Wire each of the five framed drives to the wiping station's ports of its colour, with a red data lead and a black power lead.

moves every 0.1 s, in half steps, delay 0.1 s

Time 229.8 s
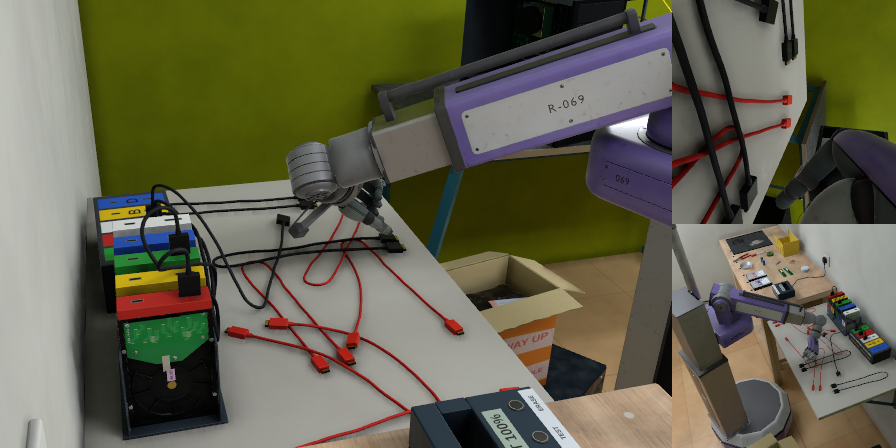C526 R523644538573567517478499598012t515526622i515569623m506537587r491532578l482532570e518598500

hold
hold
hold
R493514499496496497500t500499500i500501500
R488530497493494494500t500498500
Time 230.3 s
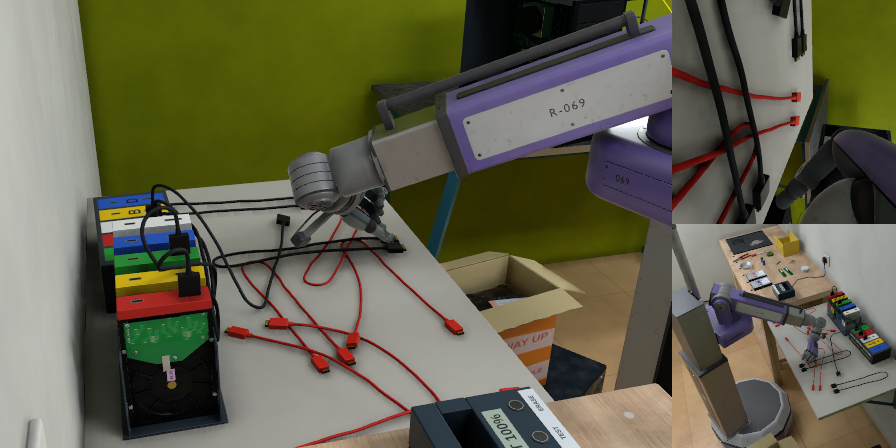C526 R524647538573566516478499598012t515526622i515569623m506537587r491532578l482532570e519601500

R489534496493494494500
R495524498t500499500i500501500
R500514500498500501500
R500508500
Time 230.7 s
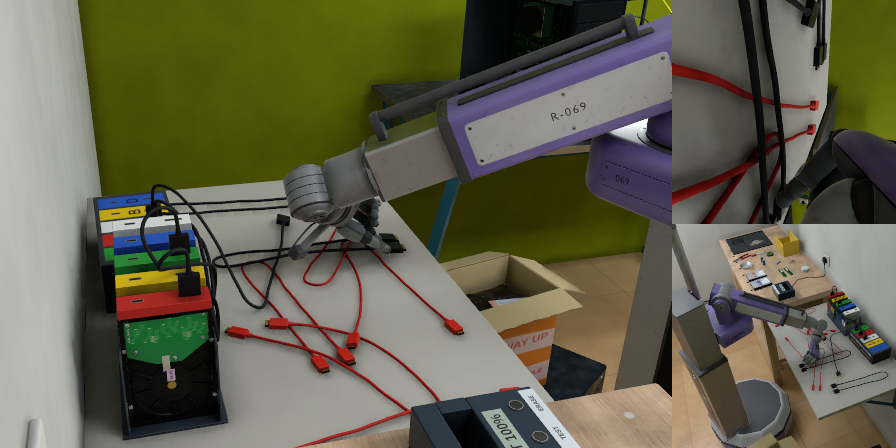C526 R522652537575565517475504597014t515524622i515570623m506537587r491532578l482532570e517605500

R500504500
R503502501
R510500502
R518498505
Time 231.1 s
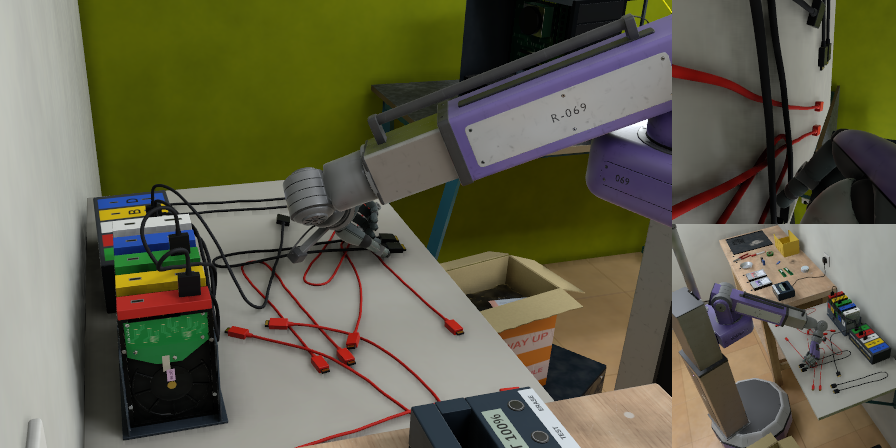C526 R522654537574565516476504597014t515524622i515570623m506537587r491532578l482532570e517606500

R522498505
R520500506
R513504505
R505506502
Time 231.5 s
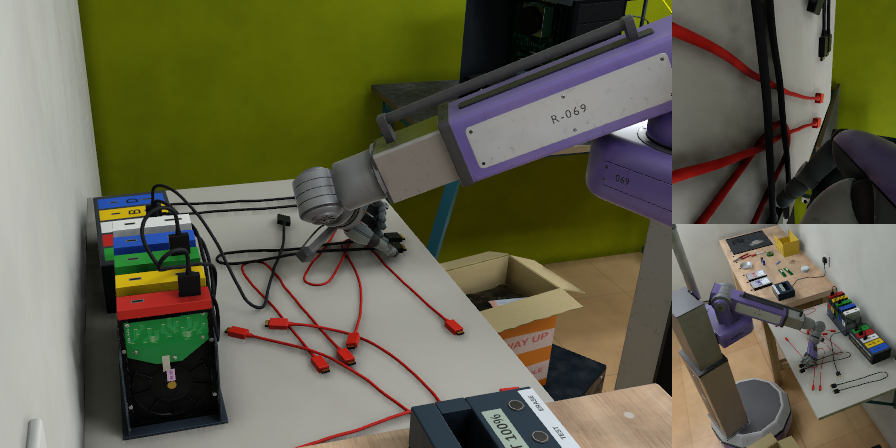C526 R525654538574565516476504597014t515524622i515570623m506537587r491532578l482532570e520606501

hold
hold
hold
Rt500504500i501494499
Rt500505500i501492499
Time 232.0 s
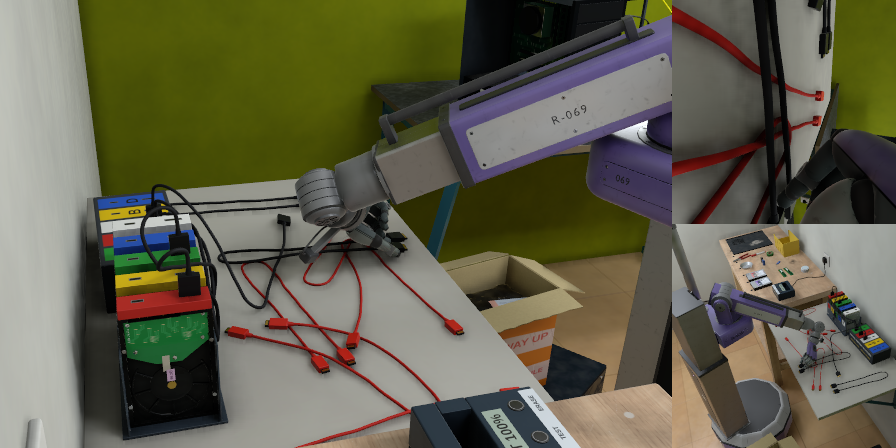C526 R526654538574565516476503597014t515525622i515570623m507537587r491532578l482532570e521607501

Ri501493499
Rt501505500i501495500
Rt501504500
Rt501504500
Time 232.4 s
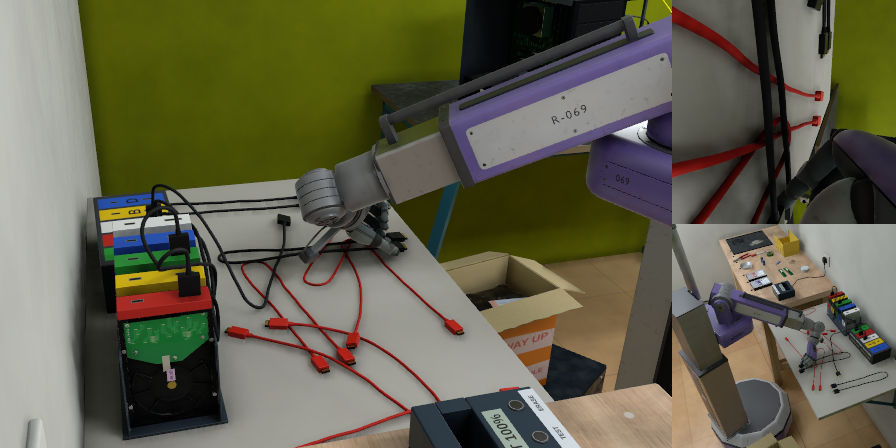C526 R526654539574565517476503597008t514530622i515569623m507537587r491532578l482532570e521607501

Rt501505500i501493499
Rt501505500
Rt501503499i501495500
R502504499t502508497i502489499m500499498r500499497l501500499
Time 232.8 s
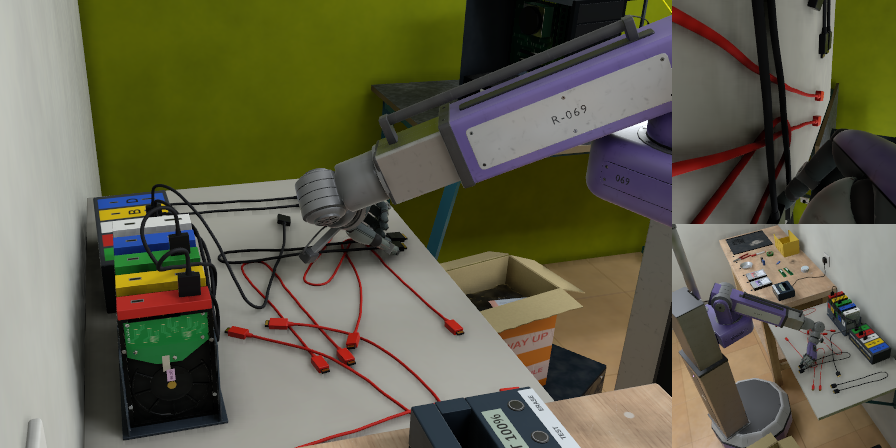C526 R526654538574565516476503597006t514532623i515569623m507537587r491532578l482532570e521607501

Rt502513495i502483497m500498496r500499496l501499496
Rt503514494i503482496m500498496r500499496l502499496
Rt502515494m500498496r500499496l502499496
Rt502514495i503482496m500498496r500499496l502500496
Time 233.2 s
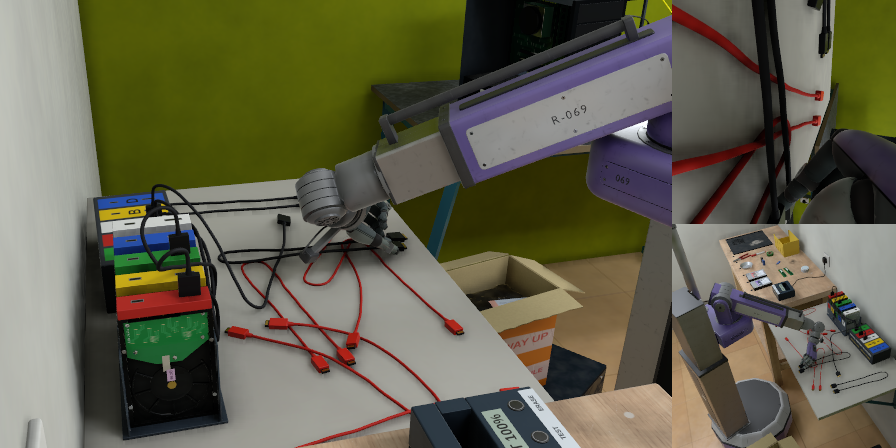C526 R526654539574565517475503597003t514533622i515567623m507535583r491531575l482532567e521607501

R502500499m500499496r500499496l501499496
R502494499m500499496r500499496l501499496
R500484500m500499496r500499496l500499496
R500474500t502512496i502485497m500499496r500499496
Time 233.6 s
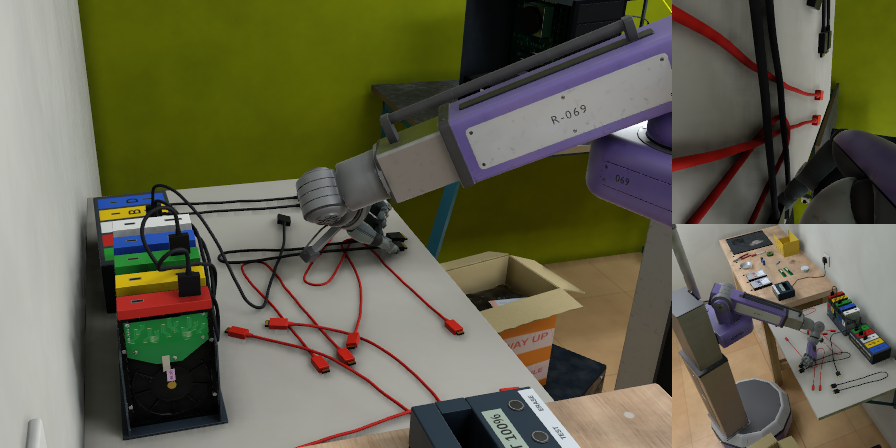C526 R527654538574565516476504597002t515533622i516567623m507534579r492530571l484531562e521606501

R500466500t501508497i501490498m500499496r500499496l500500498
R500458500t501506498i501492499m500499496r500500496l500501499
R500462500m500500497l500501500
R500478500m500500499l500501502
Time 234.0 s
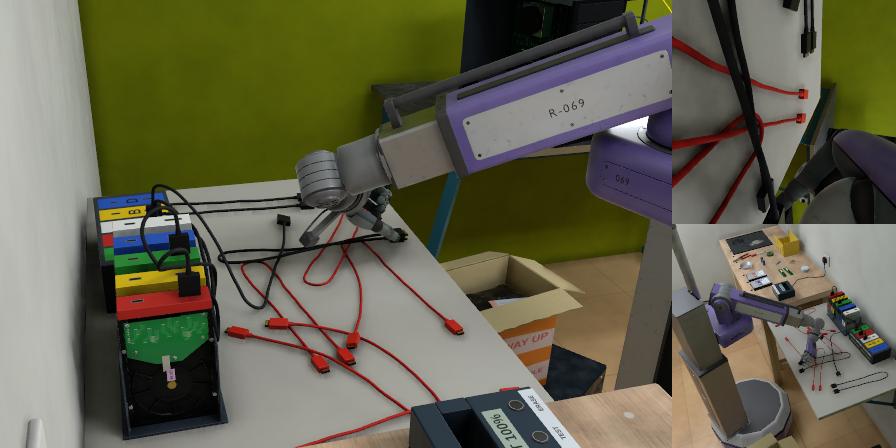C526 R526646538574565516476504597003t515532622i516567623m507532573r492529567l483531558e521601501

Rt501508498
hold
hold
hold
